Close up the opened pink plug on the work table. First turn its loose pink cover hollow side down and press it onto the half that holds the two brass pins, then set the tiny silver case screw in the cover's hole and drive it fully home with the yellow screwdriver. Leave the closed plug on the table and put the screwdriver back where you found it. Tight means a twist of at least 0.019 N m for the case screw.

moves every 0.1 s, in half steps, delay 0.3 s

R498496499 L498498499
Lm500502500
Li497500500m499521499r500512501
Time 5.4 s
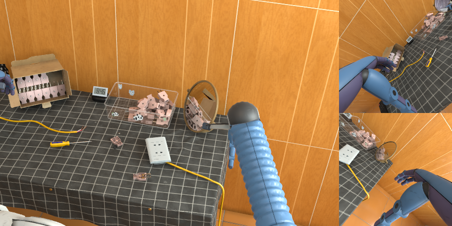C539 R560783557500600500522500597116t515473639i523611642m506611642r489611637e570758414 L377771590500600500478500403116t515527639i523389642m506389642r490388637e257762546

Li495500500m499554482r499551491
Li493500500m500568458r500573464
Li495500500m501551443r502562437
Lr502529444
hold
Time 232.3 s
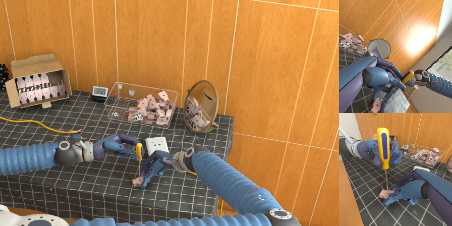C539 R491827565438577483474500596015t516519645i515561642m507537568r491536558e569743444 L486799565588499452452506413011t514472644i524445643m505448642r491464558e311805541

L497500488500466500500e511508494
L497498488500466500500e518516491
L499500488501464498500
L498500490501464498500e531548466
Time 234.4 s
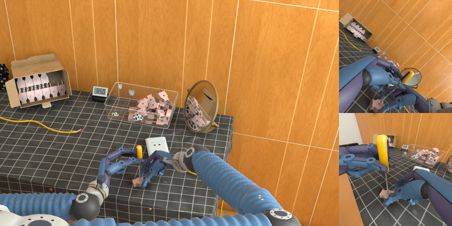C539 R491827565438577483474500596015t516519645i515561642m507537568r491536558e569742444 L486801563589498545545506411011t514472644i524445643m505448642r491464558e330821525

L497502496
Rt498509500i501490497 L497502496
L498500499
hold
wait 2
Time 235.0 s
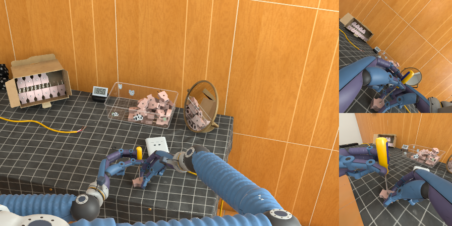C539 R491827565438577483474501596015t516519645i515561642m507537568r491536558e569742445 L486802562589498545545506411011t514472644i524445643m505448642r491464558e330822524

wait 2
L499498497
L499500497
L498500499
L498500499
hold
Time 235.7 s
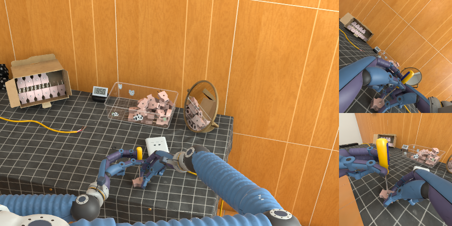C539 R491827565438577483474500596015t516519645i515561642m507537568r491536558e569742445 L486802562589498545545506411011t514472644i524445643m505448642r491464558e330822524

hold
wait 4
L496500503500516500500
L495500506500530500500e454470538
L492500512500536500500e443460546
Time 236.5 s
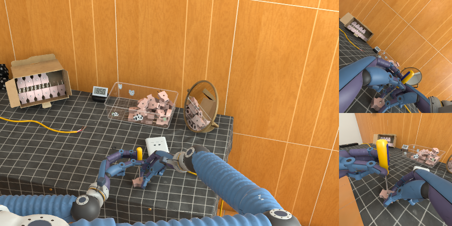C539 R491827565438577483474501596015t516519645i515562642m507537568r491536558e569742445 L486803562589498545545506411011t515472644i525445643m505448642r491464558e330822524

L494500508500538500500e447458543
L496500509500540500500
L496500509499540502500
L495500511499538502500
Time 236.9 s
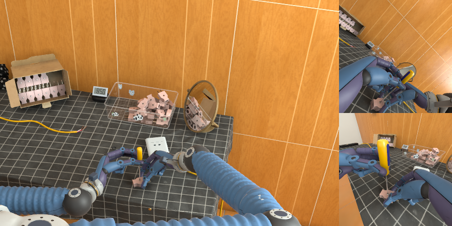C539 R491827565438577483474501596015t516519645i515561642m507537568r491536558e569742445 L486803563596498527527507404011t515472644i525445643m505448642r491464558e323817530

L496500509500538500500
L498500510500540500500
L498500510500540500500
L498498510499538502500
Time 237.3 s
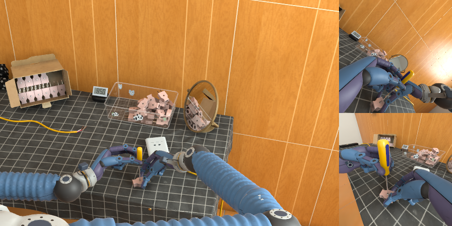C539 R491827565438577483474501596015t516519645i515561642m507537568r491536558e569742444 L486803564600498500500507400011t515472644i525445643m505448642r491464558e313808538

L498498508499538502500
L500498509500538500500
L501500507500538500500
L500500509500538500500
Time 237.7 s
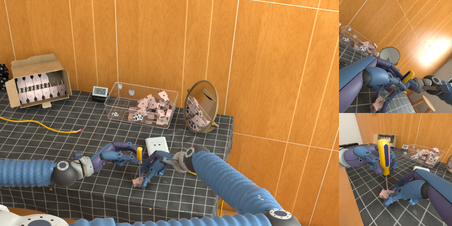C539 R491827565438577483474501596015t516519645i515561642m507537568r491536558e569742444 L486803564596498473473506404011t515472644i525445643m505448642r491464558e309803542

L502500510500538500500
L503500508500538500500
L503500508500538500500i496518492m500511494
L504500506500538500500
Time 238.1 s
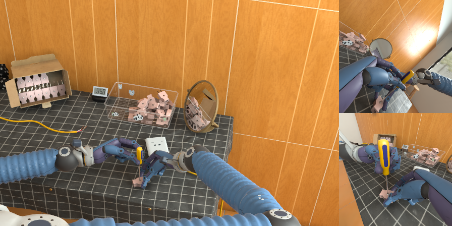C539 R491827565438577483474500596015t516519645i515562642m507537568r491536558e569742444 L486803565585498448448506415011t515472644i525445643m505448642r491464558e312811535

L505500504500538500500
L505500504500538500500
L506498507500538500500e566466529
L506498505500538500500
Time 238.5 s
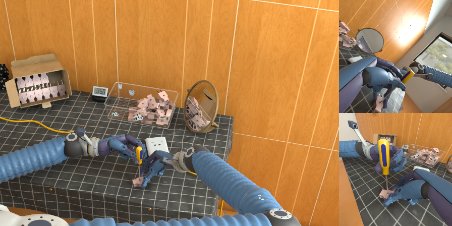C539 R491827565438577483474501596015t516519645i515561642m507537568r491536558e569742444 L487803565568498426427506432011t515473644i525446643m506448642r491464558e323814533

L505498504500536500500
L502498501500522500500
L500498500
L498498499502502501500
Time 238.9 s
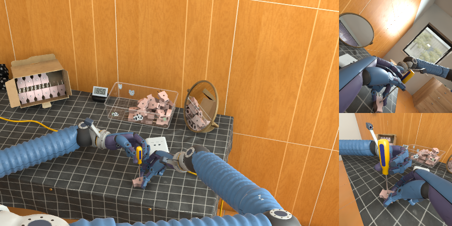C539 R491827565438577483474501596015t516519645i515561642m507537568r491536558e569742444 L487803565545497411411506454011t515473644i525446643m506448642r491464558e336808538

L498498499
hold
hold
L498494499
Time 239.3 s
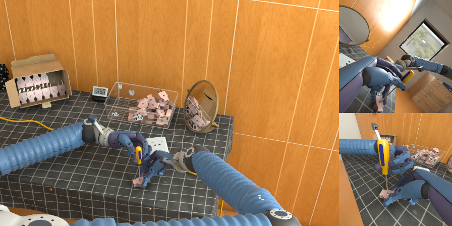C539 R491827565438577483474500596015t516519645i515561642m507537568r491536558e569742444 L487803565539498408408506461011t515473644i525446643m506448642r491464558e341805539

L498490499t501473497i495518491m500511494
L498486499
L499486497500496500500
L494490495502472501500
L487494490502446501500
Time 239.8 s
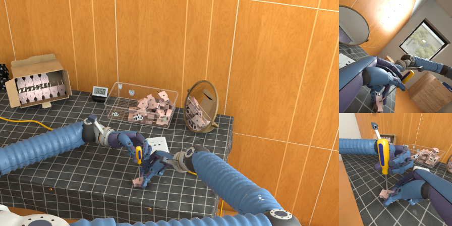C539 R491827565438577483474501596015t516519645i515561642m507537568r491536558e569742444 L487803566539498408408506461011t515473644i525446643m506448642r491464558e341805540

L483496490501438498500t504472498
L485494489501442498500
R498498499 L490496489500444500500
L493496486498446499500
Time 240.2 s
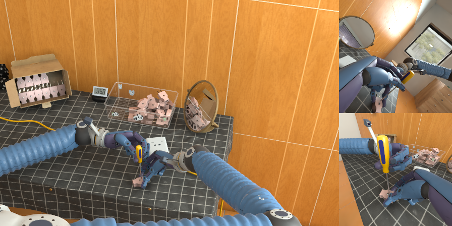C539 R491827565438577483474500596015t516519645i515561642m507537568r491536558e569742444 L487802565556499417417506444011t514473644i524446642m506448642r491464558e331810537

L494492484499450497500e442422563
L492492485501452498500e460398581
L491496491500454500500e486430553
L494504489500454500500e507492508
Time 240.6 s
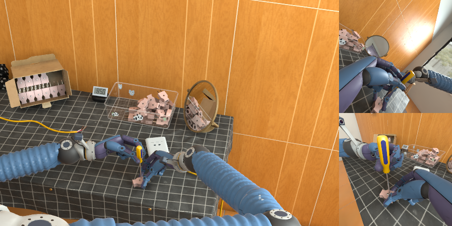C539 R491827565438577483474500596015t516519645i515561642m507537568r491536558e569743444 L487801565584499446446506416010t514473645i524446642m506448642r491464558e314812535

L497498488500452500500e522542473
L500498480500440500500e543580441
L501498478500426500500
L504496478501420498500
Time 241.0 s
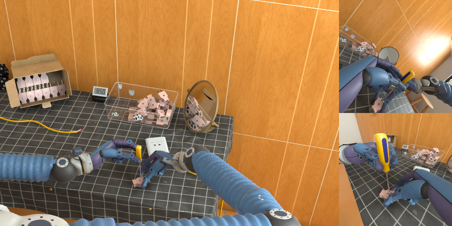C539 R491827565438577483474501596015t516519645i515561642m507537568r491536558e569743444 L486801564597499477478507403010t514473645i524446642m506448642r491464558e308798546

L506496478499422497500e619588412
L506496483499438497500e607562427
L504498491498466499500
L500500500t505472497
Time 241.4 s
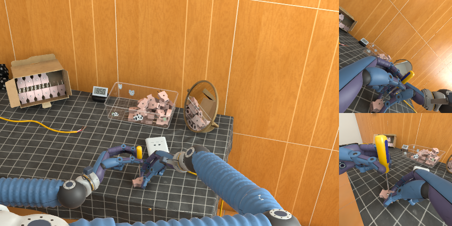C539 R491827565438577483474500596015t516519645i515561642m507537568r491536558e569742444 L486801563597499525525507403010t514473645i524446642m506448642r491464558e321814532

hold
L498496499501498498500
hold
hold
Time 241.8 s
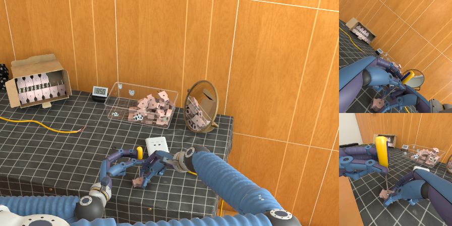C539 R491827565438577483474500596015t516519645i515561642m507537568r491536558e569742445 L486802562586499551551506414010t514473645i524446642m506448642r491464558e333822523

L500496500
hold
L498496499
hold
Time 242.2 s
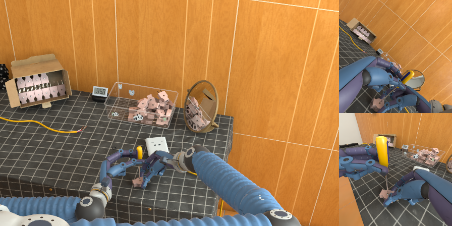C539 R491827565438577483474500596015t516519645i515561642m507537568r491536558e569742444 L486802562585499552552506415010t515473645i524446642m506448642r491464558e334823523

hold
L499498497
L498500495
L498502495502502501500
L499502497
L498502499500500500500
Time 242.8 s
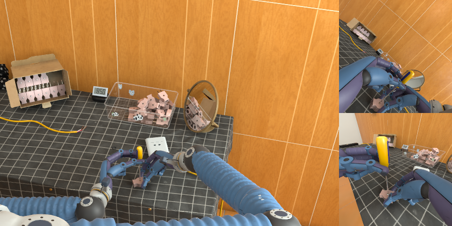C539 R491827565438577483474501596015t516519645i515561642m507537568r491536558e569742444 L486802562585499552552506415010t515473645i524446642m506448642r491464558e334823522

L498502499500502500500
L496500503500514500500
L494500508500528500500
L493500510500538500500e440464547
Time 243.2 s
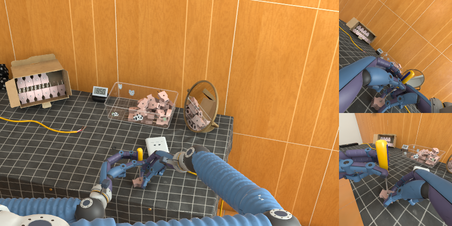C539 R491827565438577483474501596015t516519645i515561642m507537568r491536558e569742444 L486803562586499551551507414010t515473645i525446642m506448642r491464558e334823522

L493500510500540500500e439456551
L493500510500540500500e442454548
L494500508499542502500
L496500509499542502500
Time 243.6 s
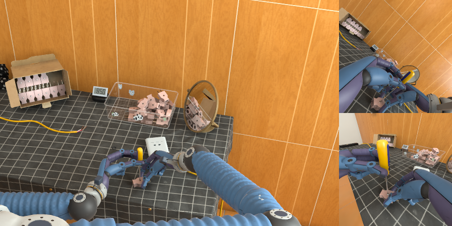C539 R491827565438577483474501596015t516519645i515561642m507537568r491536558e569742445 L486803562593498537537507407010t515473645i525446642m506448642r491464558e326819528

L495500511500540500500
L495500511500540500500
L498500510499542502500
L498498510499542502500
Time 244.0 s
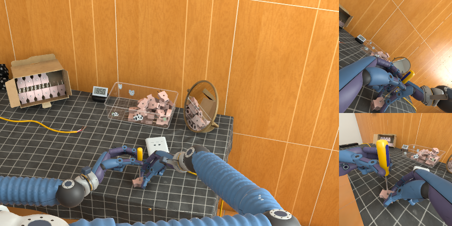C539 R491827565438577483474501596015t516519645i515561642m507537568r491536558e569743444 L486803563600499509509507401010t515473645i525446642m506448642r491464558e315810537

L499498511500540500500
L500498509500540500500
L500498509500540500500t502472497i496517493m499510495
L500498509500540500500
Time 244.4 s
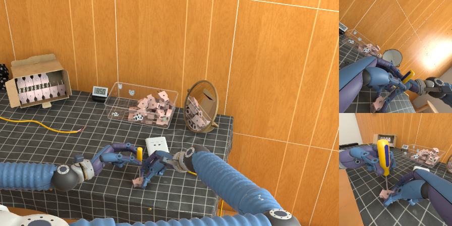C539 R491827565438577483474501596015t516519645i515561642m507537568r491536558e569743444 L486803564598499480480506402010t516473645i525446642m506448642r491464558e309803542

L501500507500540500500
L500500509499540502500e551532475
L503500508502540501500e554508497
L505498509500540500500
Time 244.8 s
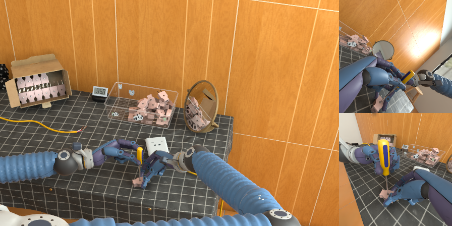C539 R491827565438577483474501596015t516519645i515561642m507537568r491536558e569743444 L487803564588498453453507412010t515472645i525445643m506448642r491464558e311810536

L504498506500540500500
L504500506500538500500
L506498507500538500500
L506498505502540501500
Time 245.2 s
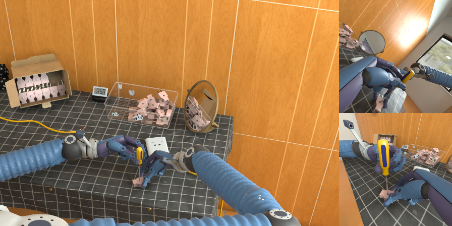C539 R491827565438577483474501596015t516519645i515561642m507537568r491536558e569743444 L487803565571499430430506429010t515472645i525445643m506448642r491464558e322813534

L505498503502538501500
L504498502500526500500e555468519
hold
Li495518491
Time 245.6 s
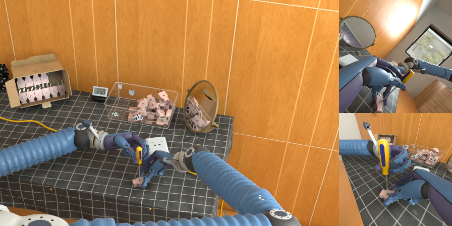C539 R491827565438577483474501596015t516519645i515561642m507537568r491536558e569743444 L487803565549499413413506451010t515472645i525445643m506448642r491464558e335808538

hold
hold
hold
L498496499
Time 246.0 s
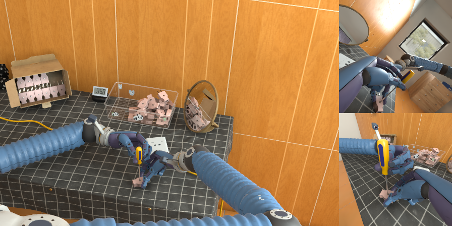C539 R491827565438577483474501596015t516519645i515561642m507537568r491536558e569742444 L487803565539498408408506461010t515472645i524445643m506448642r491464558e341804541

L498492499
L498490499
L498488499502496501500
L494490495502472501500
L487494490502446501500
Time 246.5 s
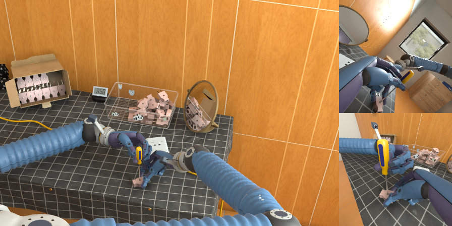C539 R491827565438577483474501596015t516519645i515561642m507537568r491536558e569743444 L487803565539499408408506461010t514472645i523445643m505448642r491464558e341804541

L484498488500436500500
L486494487501440498500
R498498499 L489496486501442498500
L493496486499444497500
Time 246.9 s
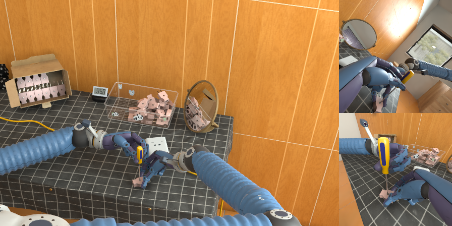C539 R491827565438577483474501596015t516519645i515561642m507537568r491536558e569742444 L487802565560500420420506440010t514472645i523445643m505448642r491464558e330808538

L493494486499448497500e445424560
L492492485499452497500e467402575
L490496489501452498500e490440546
L493502486500452500500e509504500
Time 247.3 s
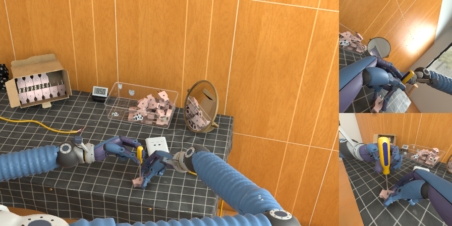C539 R491827565438577483474500596015t516519645i515561642m507537568r491536558e569743444 L487802564587500451451506413010t514472645i523445643m505448642r491464558e313810536

L498502486500448500500e526548468
L502496481500436500500e552570449
L504496478500424500500e581586432
L505498476500422500500t502473496i497517492e604592420
